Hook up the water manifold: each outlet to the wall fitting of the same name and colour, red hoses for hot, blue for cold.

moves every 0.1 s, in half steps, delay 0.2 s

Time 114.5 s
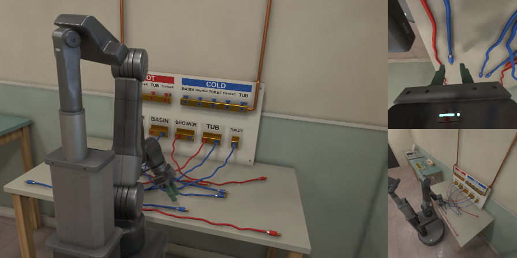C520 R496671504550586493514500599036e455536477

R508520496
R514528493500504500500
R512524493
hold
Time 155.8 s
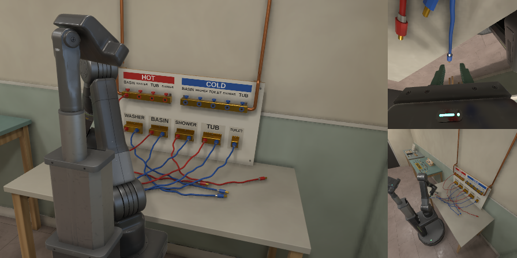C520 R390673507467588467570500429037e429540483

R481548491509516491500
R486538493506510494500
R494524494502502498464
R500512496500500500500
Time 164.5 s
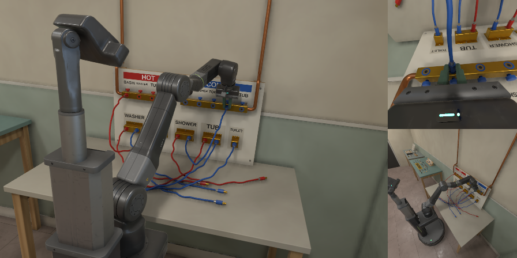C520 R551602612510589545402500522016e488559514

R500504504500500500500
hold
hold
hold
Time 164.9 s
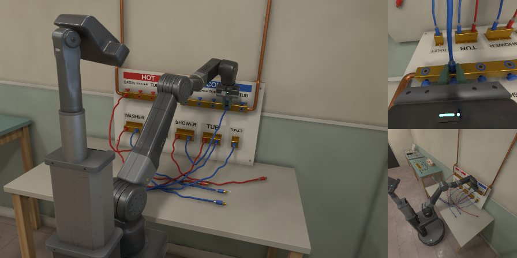C520 R551602613510589544402500522017e488560516

hold
hold
R498502502
R498502500
hold
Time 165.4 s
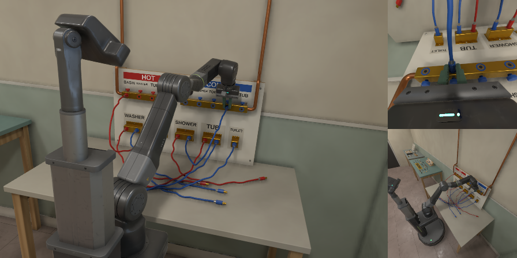C520 R551602613510589544402500522017e488560515

R498502498
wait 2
R498500500500500500520
R498498500
R498496500
R498492500
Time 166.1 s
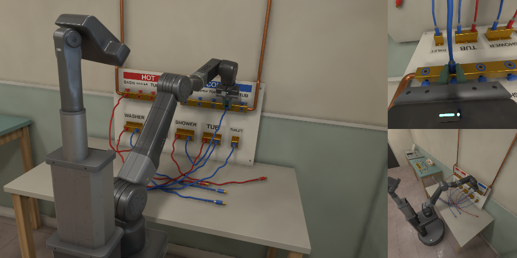C520 R551602613510589544402500522017e488559515

R497484492500496500500
R495474482500492500500
R486456467500486500500
R471444452500478500500
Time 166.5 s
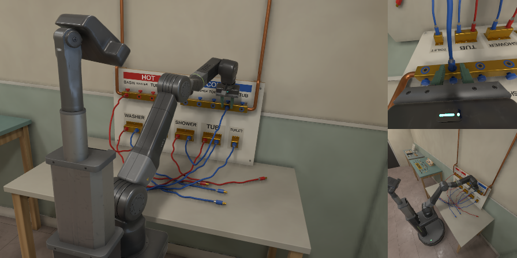C520 R551601613509589544402500521037e488559515

R440454436502466500500
R411476423502458500500
R393496419500458500500
R389508419500458500500
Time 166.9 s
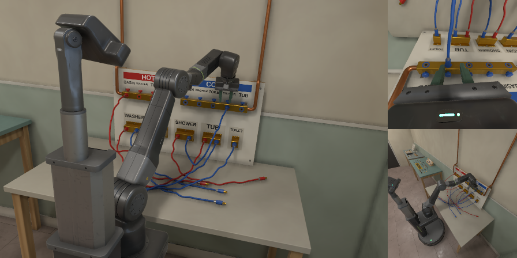C520 R545592603502589545400500504037e484552506

R389516421500458500500
R389520421500458502500
R391526421500458502500
R393530421500460502500
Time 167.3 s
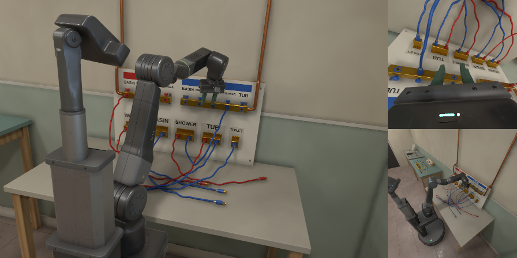C520 R521593586488589545404501472037e472540486

R393536421500460500500
R395540420500460500500
R399546422500462502500
R401552424500462502500
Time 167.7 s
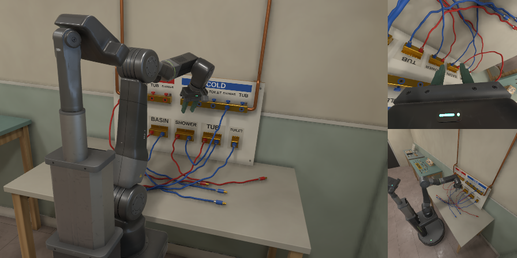C520 R498600569474588539417501445037e461534469

R401558428500462502500
R402562432500462502500
R402568440500462502500
R402574446498462500500
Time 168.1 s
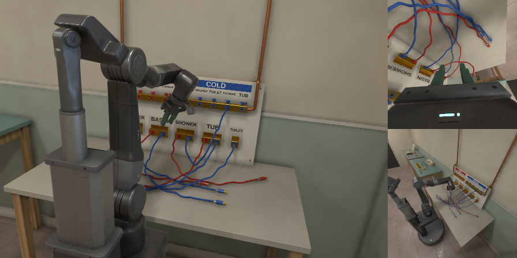C520 R476611552463588531436500423037e455533455

R405582454498462500500
R407586460500462502500
R410590468500462502500
R412592471500464502500
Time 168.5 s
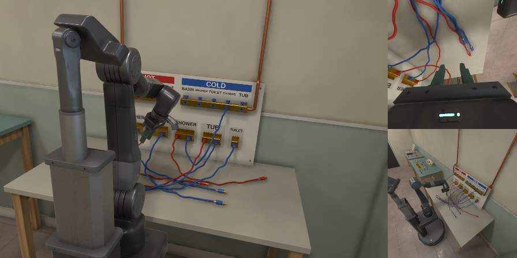C520 R454627540456588519461500408037e454533451

R416592477500466502500
R423586481500468502500
R437572486500474502500
R451556489500480502500
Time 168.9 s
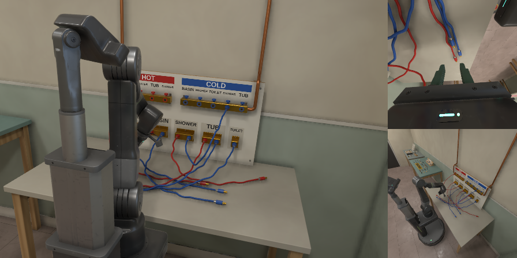C520 R435648534451587506487500401037e453533462

R463544490500486500500
R469540492500492500500
R472540496500494502500
R476538498
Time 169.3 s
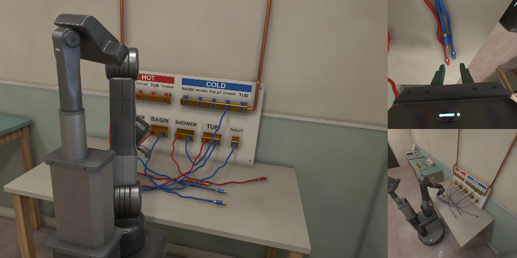C520 R423661531450587498504500400037e450535476

R480530497500498500500
R486522497
R494514498
R498506500
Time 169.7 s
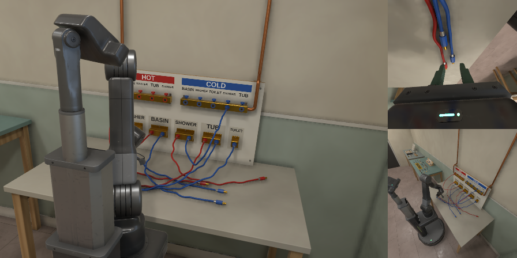C520 R418669530450587496507500400037e446538484

hold
hold
hold
hold
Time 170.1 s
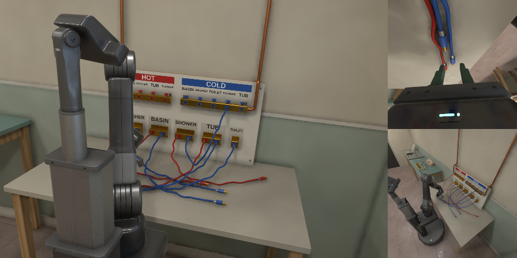C520 R417671530450587496507500400037e445539486

hold
R504500500
hold
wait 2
R496506498
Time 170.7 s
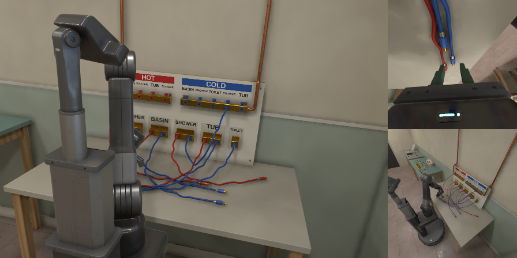C520 R417671531450587496507500400037e446539487

R492514497502500500497
R486524495502502500500
R482532495
R480536495
R480534497
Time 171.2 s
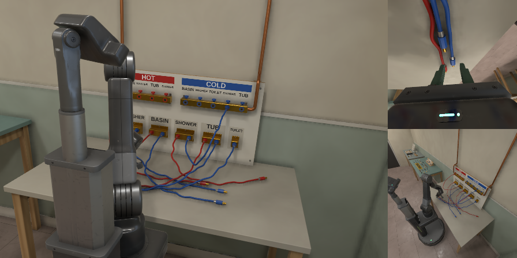C520 R415674530450587497507500400037e444540489

R484526497
R490516499500500500467
R496508498
R500504498
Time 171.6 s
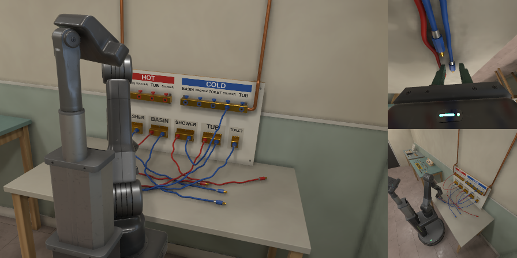C520 R411682530450587497506500400034e440543497

hold
hold
R504490500500504500500
R508474499500506500500
R514446499500510500500
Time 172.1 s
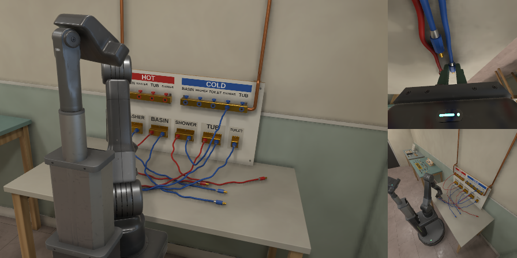C520 R410682529450587497506501400016e439544497

R522424501500514500500
R542408503500520500500
R565402508500526500500
R585406513502528500500
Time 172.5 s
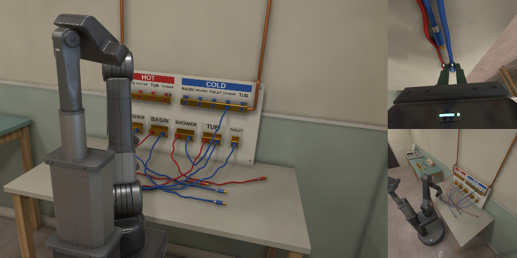C520 R413672530450587501499500400016e444538485

R597416516502526500500
R601422518502526500500
R603422518502528498500
R603422520504528498500
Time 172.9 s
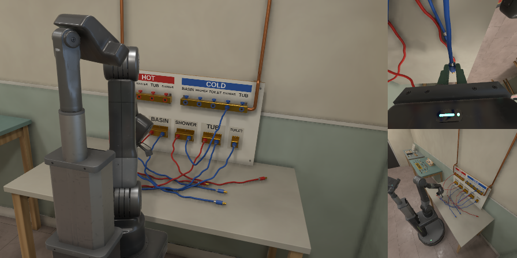C520 R430652532451586512479501402016e453533461

R604424522502528498500
R606428525502528498500
R606428529502528498500
R608430531502530498500
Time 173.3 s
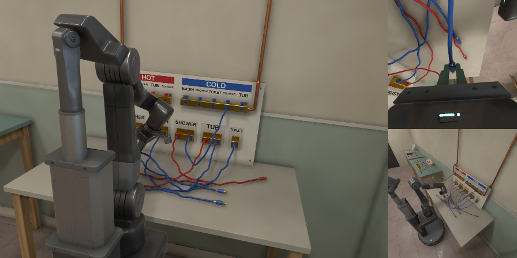C520 R453635536455586523459503409016e453533449

R608432533502532496500
R609434537504532496500
R609438541504532498500
R609442545502532498500
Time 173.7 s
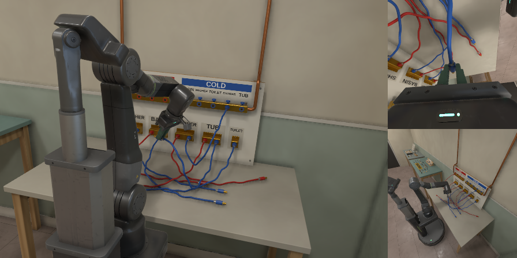C520 R476619543463586534439505421016e452533449

R611444547502534496500
R611448551502536496500
R611452551502538496500
R614458555504540496500
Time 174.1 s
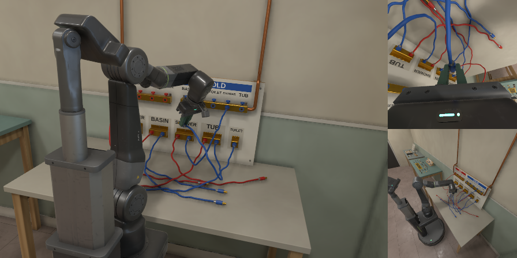C520 R500606552474586543422507438016e457533458

R616464555504540496500
R618470557502542494500
R618476559502546494500
R616484563502548494500
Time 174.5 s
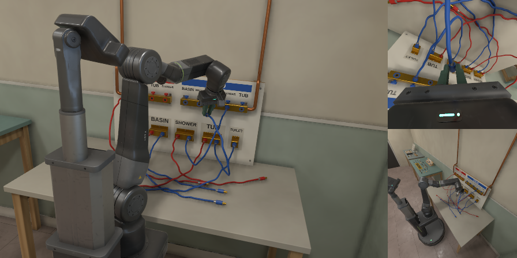C520 R526597564489586550408510463016e466535469

R612494565502546494500
R599514570502544496500
R581534571502540496500
R556540565500528496500
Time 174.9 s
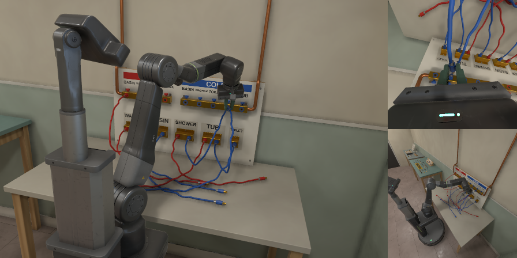C520 R552593577510586550401513497016e478540484

R534536556500518498500
R519524547502510498500
R511512543502506498500
R506504534
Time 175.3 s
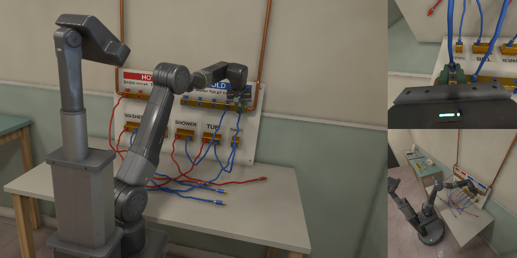C520 R566601591522586546403514519016e487549499

R501502522
R499498510
R498496506
hold
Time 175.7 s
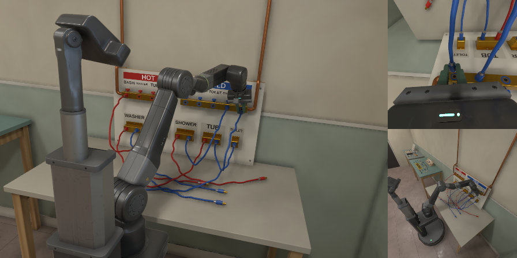C520 R568603599524586546404515522016e489553505

R498498500
hold
R498498498
hold
hold
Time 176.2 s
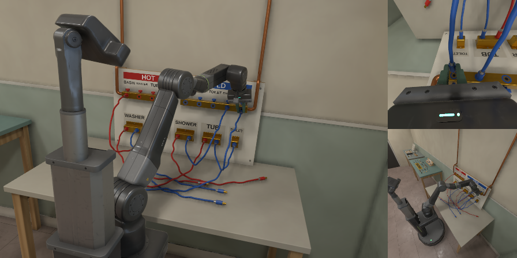C520 R568603600524586546404515522016e490554506

hold
hold
R496496498
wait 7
R498496500498500500500
R498496502
R498496506498500500500
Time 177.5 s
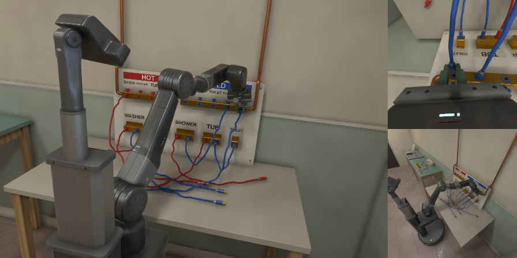C520 R568603600524586546404515522016e489554506

R497494508496500500500
R499494510
R499496510
R501496508
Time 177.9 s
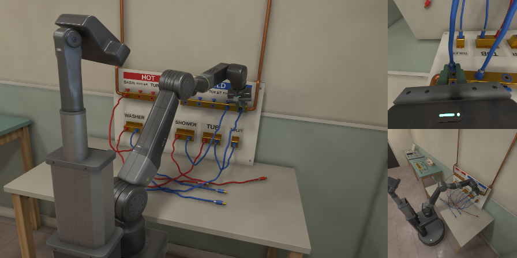C520 R568602602523587544404515522016e490556508

R501498508
R501500508
R499498508
R499496510
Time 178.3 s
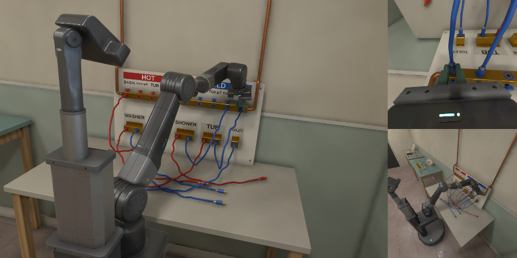C520 R568602604523587544404515522016e491558511

R501496510
R501498514
R501498516
R501498520
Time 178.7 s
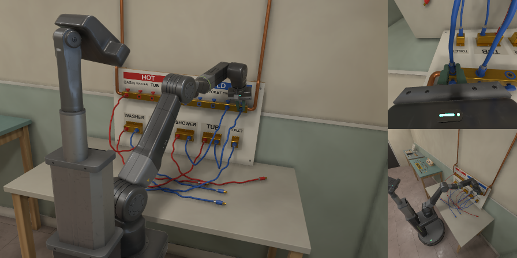C520 R569602605523587543404515522016e492560513

R501498518
R503498520506500498500
R504500524
R506500528
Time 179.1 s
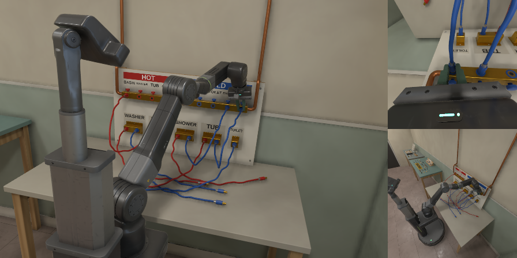C520 R569602606523588542404515522016e493562515

R506500532
R506500536
R508500538
R508502538
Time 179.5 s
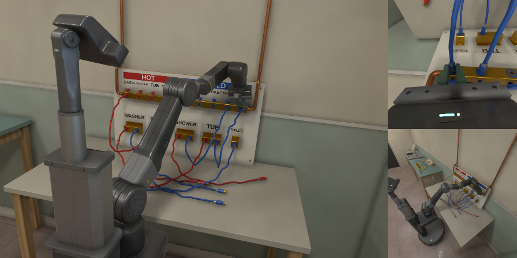C520 R569602607523588541404515522017e494564516

R506502538
R507502540
R507502540
R500502504500500500500
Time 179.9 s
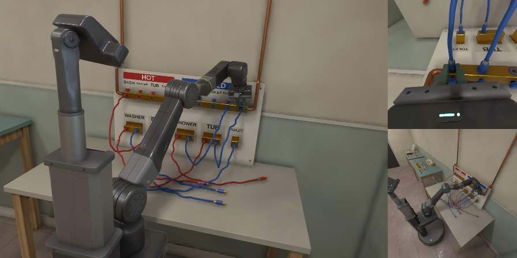C520 R570602609523589541404515522017e495566519

hold
hold
hold
R499502508
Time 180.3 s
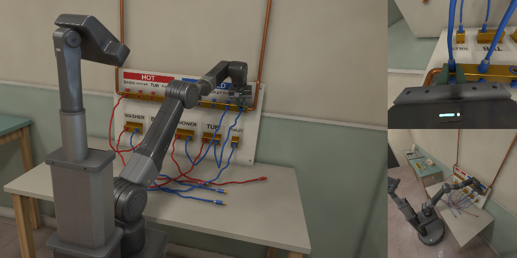C520 R570602610523589540404515522017e495566519

hold
R498502506500500500510
R498502506500500500509
R498502504
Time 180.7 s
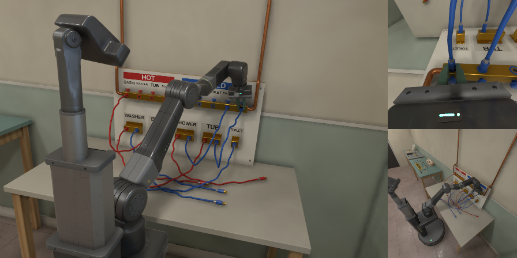C520 R570602610523589540404515522017e495566519

hold
R496504502
R496504498502500500500
R496504496
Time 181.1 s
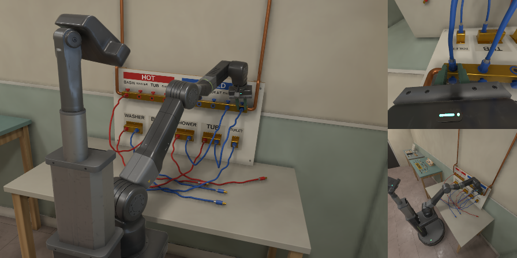C520 R570602610523589540404515522025e495566519

R496500492502500498500
R495498488
R495496486502500500500
R497498486502500500500
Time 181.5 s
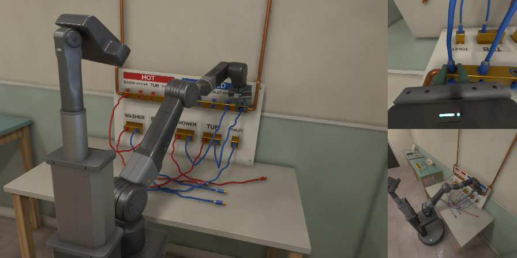C520 R570603610523588541404515522026e494564517

R495498486504500500500
R493498484504500498500
R493500482504498498500
R493500482
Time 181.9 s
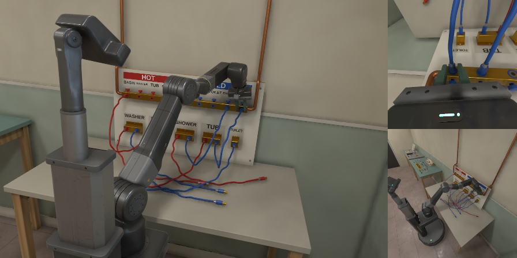C520 R569603607523588542404515522026e493561514

R495500484502500500500
R495498486502500500500
R495498488502500500500
R495498488504500498485
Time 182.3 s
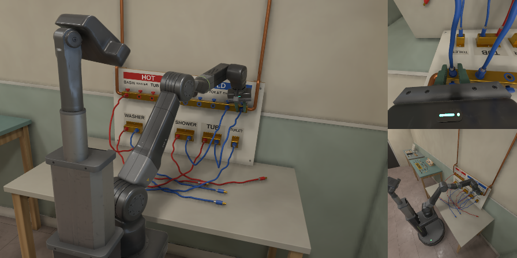C520 R568603604524586544404515522026e491557510

hold
hold
R498498500
hold
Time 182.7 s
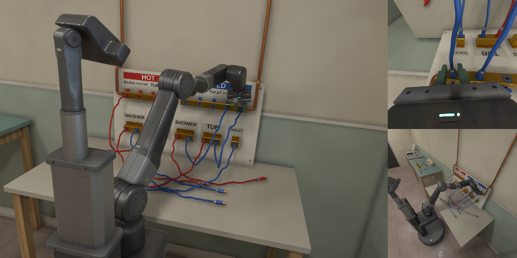C520 R568603602524585546404515522026e490555507

R498498500500500500497
hold
hold
hold
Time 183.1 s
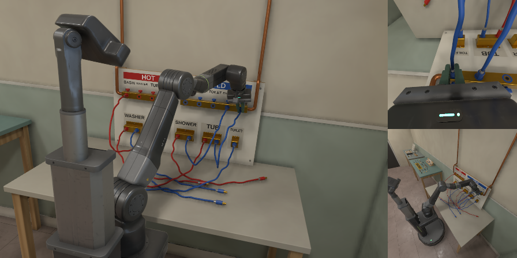C520 R568603602524586546404515522010e490555507

hold
R498498502
R501498508500500500503
R501498512
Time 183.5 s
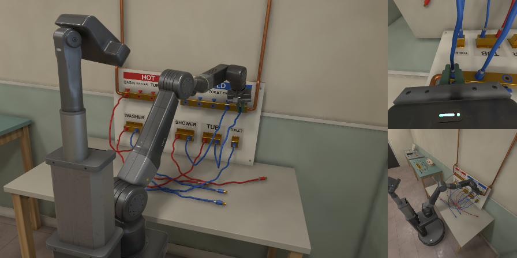C520 R568603602524586546404515522010e490555507

R501498518
R501498522
R501500518504498500497
R501502522
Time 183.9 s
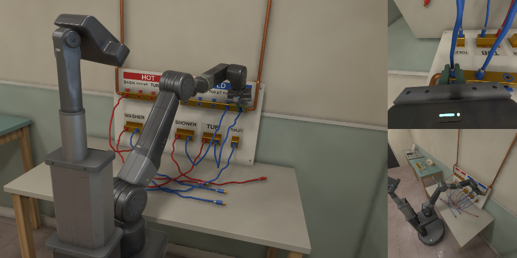C520 R568603603524586545404515522013e491556509

R503504520502500500500
R503508520500500500505
R503510522
R504512526
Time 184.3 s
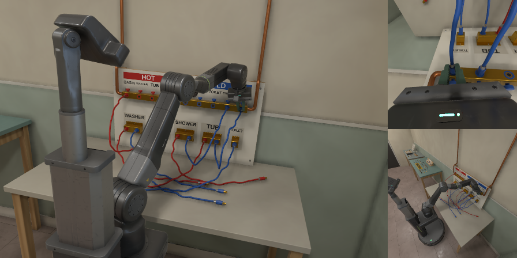C520 R569602605524586546404515522013e492558511

R504514528
R506516530
R506518530
R506518532
